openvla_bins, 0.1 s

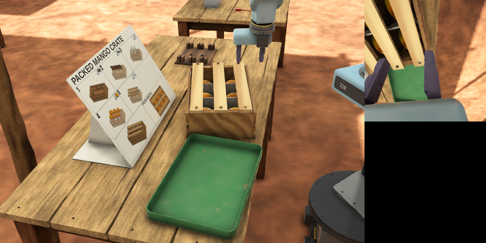R 226 -188 1161, 5 74 67, 100 0 -7, 54. Camera 708, -4 -84 -54

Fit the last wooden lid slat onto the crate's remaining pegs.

done
